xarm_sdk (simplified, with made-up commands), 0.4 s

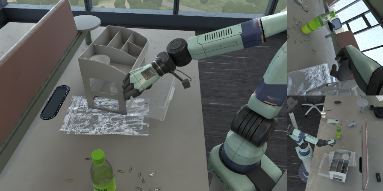R 275 364 196, 32 45 -83, -39 87 32, 7, tips 18 31 106, 18 63 108, 6 43 74, -10 40 66, -22 39 60. Camera -328 595 776, 68 -32 -66, -43 -90 0
arm.set_servo_cartesian([274.8, 363.9, 196.2, 159.0, 26.9, -165.8])
arm.set_gripper_position(61)
arm.move_thumb(17.8, 31.3, 106.1)
arm.move_index(17.8, 63.3, 107.5)
arm.move_middle(6.4, 43.1, 73.9)
arm.move_ring(-9.7, 39.9, 65.9)
arm.move_little(-21.6, 39.3, 59.7)

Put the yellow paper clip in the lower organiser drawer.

arm.set_servo_cartesian([231.5, 475.4, 178.0, 158.6, 24.0, -157.9])
arm.move_thumb(17.8, 31.4, 106.6)
arm.move_index(17.7, 63.1, 107.4)
arm.move_middle(6.4, 43.2, 74.1)
arm.move_ring(-9.7, 39.8, 65.9)
arm.move_little(-21.4, 39.3, 59.8)
